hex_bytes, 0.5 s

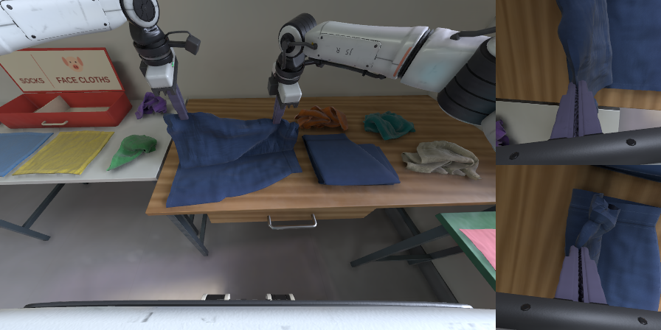R 100 339 496, -1 96 27, 14 27 -95, 2. L -199 291 450, -1 98 20, 16 20 -97, 2. Base. Head 0 50. Camera 1282, 0 77 64, 100 0 0

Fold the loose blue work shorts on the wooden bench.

83C5C26FC95783087CFC58564F3656925819898FFF800800800800800
